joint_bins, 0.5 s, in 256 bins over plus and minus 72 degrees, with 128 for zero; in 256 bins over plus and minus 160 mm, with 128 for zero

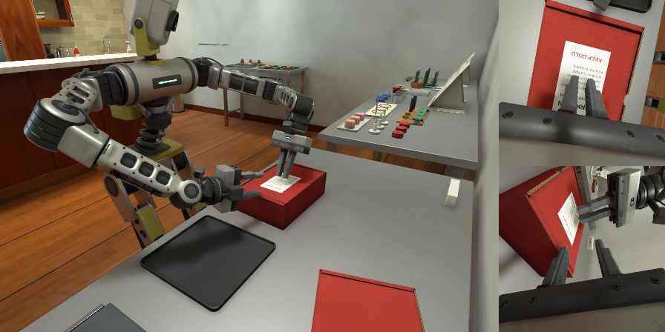R joints 89 45 -127 92 -138 -33 123, 506 -70 921, 31 93 -20, 2 20 98, 40. L joints 74 27 -76 77 93 -76 -47, 517 53 906, -2 -42 -91, -100 5 0, 12. Torso joints 397. Base. Camera 904 -662 1301, -53 74 -42, 82 58 -1

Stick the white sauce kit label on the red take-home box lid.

131 131 125 129 126 125 131 93 125 123 127 125 125 131 129 28 128 128 128 128
